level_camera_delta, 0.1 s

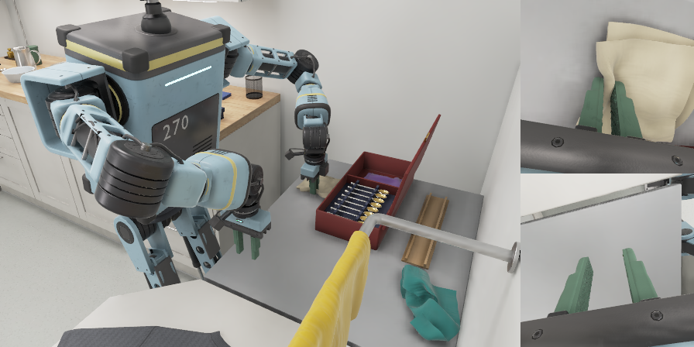R -47 649 738, 1 100 -1, -86 1 51, 34. L 168 733 1141, 6 99 11, 51 -12 85, 10. Base. Camera 750, -1 50 86, 100 2 0

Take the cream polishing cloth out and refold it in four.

R500500500500500500500 L501495500502500499496 B500500500
